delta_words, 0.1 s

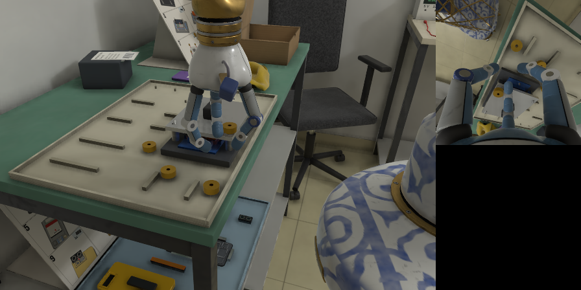R 2 265 475, 0 100 1, -92 0 40, 37, tips 0 -27 146, 23 13 146, -23 13 147. Base. Camera 1208, 0 51 86, 100 1 0

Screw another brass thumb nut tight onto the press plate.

R left 2 down 3 near 8 ccw 28 close 1t500500500i500500500m501500500 B500500500
